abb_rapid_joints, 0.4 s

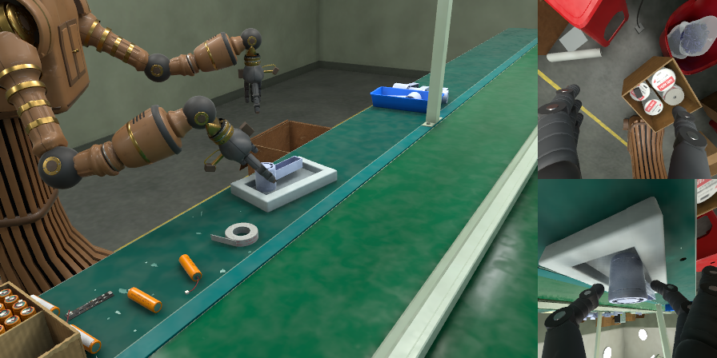R joints 16 30 97 39 -73 -100, 657 -377 811, 62 16 -77, -25 97 0, 67, tips 0 -43 145, 23 100 132, 0 41 147, -23 98 132. L joints 50 0 58 0 -108 90, 699 236 811, 0 0 -100, 0 -100 0, 126, tips 0 76 145, 23 -74 147, 0 -74 147, -23 -74 147. Torso joints 665. Camera 548 -1466 1307, 10 90 -43, 99 -13 -5
T_ROB_R: MoveAbsJ [15.9,30.4,96.9,38.7,-72.8,-100.2], vmax, fine, tool0;
T_ROB_R: g_MoveTo 66.7;
T_ROB_R: Set_thumb [0.0,-43.1,144.9];
T_ROB_R: Set_index [23.0,99.7,131.7];
T_ROB_R: Set_middle [0.0,41.3,146.5];
T_ROB_R: Set_ring [-23.0,98.5,132.5];
T_ROB_L: MoveAbsJ [49.8,0.0,58.1,0.0,-107.9,90.0], vmax, fine, tool0;
T_ROB_L: g_MoveTo 126.1;
T_ROB_L: Set_thumb [0.0,75.8,144.9];
T_ROB_L: Set_index [23.0,-74.1,146.5];
T_ROB_L: Set_middle [0.0,-74.1,146.5];
T_ROB_L: Set_ring [-23.0,-74.1,146.5];
Set_torso [664.7];

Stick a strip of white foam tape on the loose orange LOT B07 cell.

T_ROB_R: MoveAbsJ [16.0,30.5,96.9,38.7,-72.9,-100.1], vmax, fine, tool0;
T_ROB_R: g_MoveTo 67.4;
T_ROB_R: Set_thumb [0.0,-43.4,144.9];
T_ROB_R: Set_index [23.0,102.7,129.5];
T_ROB_R: Set_middle [0.0,41.8,146.5];
T_ROB_R: Set_ring [-23.0,102.6,129.6];
T_ROB_L: MoveAbsJ [49.8,0.0,58.2,0.0,-108.1,90.0], vmax, fine, tool0;
